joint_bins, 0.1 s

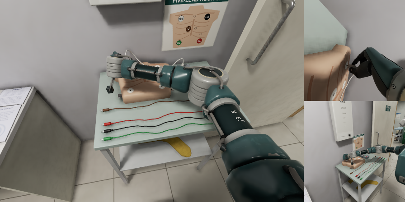R joints 78 13 -89 71 20 -59 14, 754 18 78, 58 -53 -62, 69 73 2, 0, tips 16 36 124, 16 57 126, 7 45 62, -10 43 56, -22 42 51. Torso joints 611. Base. Head -10 50. Camera 129 -15 528, 63 -11 -77, -17 -99 0

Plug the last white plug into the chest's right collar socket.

127 128 128 127 127 129 128 0 128 128 128 128 128 128 128 128 128 128 128 128 128 128 128 128 128 128 128 128 128
